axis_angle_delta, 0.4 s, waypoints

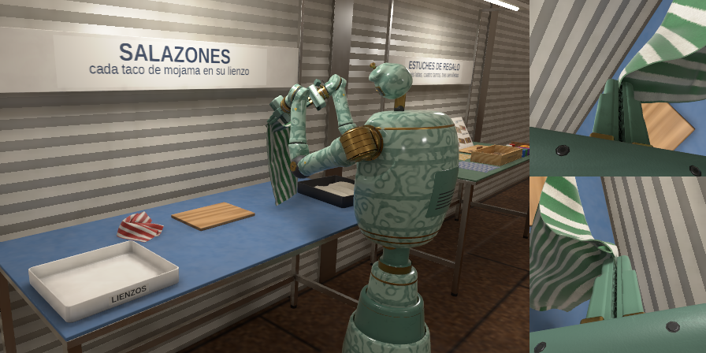R 601 -61 465, 57 62 -55, 70 -1 71, 2. L 584 128 420, 81 -6 -58, -56 -34 -75, 2. Base. Camera -795 1474 643, 70 -67 -24, -69 -73 2

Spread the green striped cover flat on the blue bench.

right position: 0.6 -1.0 -1.2; rotation: 0.52 0.58 0.63 7.0; gripper: 0.0
left position: 0.9 2.5 2.7; rotation: 0.91 0.18 -0.38 14.8; gripper: 0.0
base: 0.0 0.0 0.0
